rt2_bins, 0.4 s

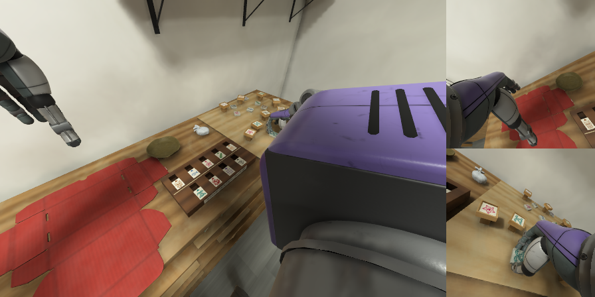R 306 -641 824, 0 1 -100, 94 -35 0, 29, tips 15 23 124, 23 65 125, 6 69 125, -10 40 62. L 480 -64 1109, 0 0 -100, -100 0 0, 96, tips 15 12 123, 21 -106 124, 4 -106 125, -13 -107 122. Base. Head -52 43. Camera 158 -66 1240, 44 -58 -68, -79 -61 0

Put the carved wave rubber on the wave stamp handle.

0 128 128 133 128 128 128 217 128 128 128 128 128 128 128 128 128 128 129 126 128 128 128 128 128 128 0 128 128 128 128 128 128 128 128 128 128 128 128 128 128 128 128 128
